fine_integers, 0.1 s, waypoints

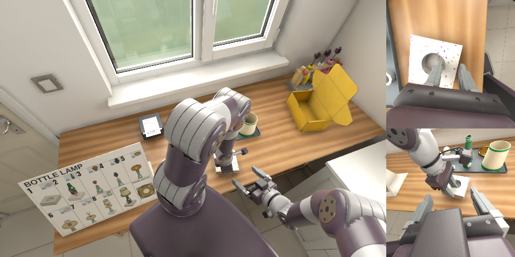R 325 127 146, 15 87 -47, 99 -17 0, 94. L 339 218 40, 23 -9 -97, -57 -82 -6, 39. Base. Head 50 56. Camera -12 56 897, 36 43 -83, 76 -64 0
32502,12687,14610,-17129,-14430,-10282,9400,33895,21827,3993,29550,-9384,3920,3947,0,0,0,8710,9761

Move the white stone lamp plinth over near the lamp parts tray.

32504,12655,14600,-17129,-14428,-10283,9400,33873,21833,3989,29633,-9404,4041,4554,-9,0,5,8585,9728
